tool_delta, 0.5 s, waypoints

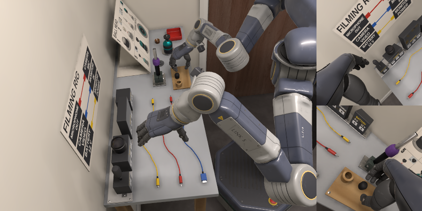R 16 873 989, 0 100 0, -100 0 -7, 35, tips 15 22 124, 21 72 125, 4 72 126, -13 72 122, -27 75 110. L -53 604 402, 0 100 0, 98 0 -19, 96, tips 15 12 123, 21 -106 124, 4 -106 125, -13 -107 122, -28 -104 102. Base. Camera 954, -9 76 65, 99 12 0

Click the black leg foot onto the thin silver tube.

R499503505499500496501t500499500i501500500m500500500l500500500 L500500500500500500500 B500500500
